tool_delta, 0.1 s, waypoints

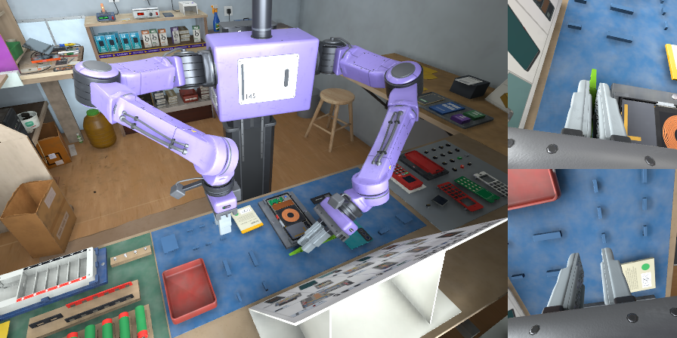R -76 534 449, 0 100 0, -40 0 91, 24. L 130 579 423, -70 64 -31, -40 0 92, 10. Base. Camera 618, 0 62 78, 100 0 0

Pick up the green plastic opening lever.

R500500500500500499500 L525518475510498490490 B500500501
